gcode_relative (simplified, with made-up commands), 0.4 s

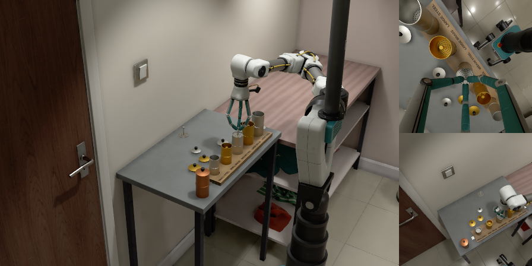R 426 -196 143, 0 2 -100, -33 94 2, 6, tips 0 -10 198, 8 5 199, -8 5 198. Base. Camera -366 1523 1223, 43 -75 -51, -87 -50 0

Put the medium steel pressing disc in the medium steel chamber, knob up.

G91 G1 X0.3 Y-0.1 Z-10.1 A0.4 B0.4 C0.0 S0.0
